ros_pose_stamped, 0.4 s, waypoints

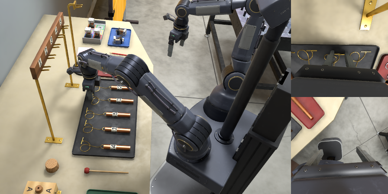R 391 -212 154, 0 0 -100, 0 -100 0, 110. L 589 212 18, 0 0 -100, 51 -86 0, 34. Camera -98 844 966, 36 -60 -72, -81 -58 8
right_pose: {position: {x: 0.3909, y: -0.2123, z: 0.1541}, orientation: {x: 1.000, y: 0.001, z: -0.001, w: 0.000}}
right_gripper: {position: 0.1100}
left_pose: {position: {x: 0.5885, y: 0.2119, z: 0.0176}, orientation: {x: -0.964, y: -0.264, z: -0.001, w: 0.001}}
left_gripper: {position: 0.0345}

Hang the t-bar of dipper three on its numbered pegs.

left_pose: {position: {x: 0.5850, y: 0.2108, z: 0.0288}, orientation: {x: -0.964, y: -0.264, z: -0.010, w: 0.003}}
left_gripper: {position: 0.0283}
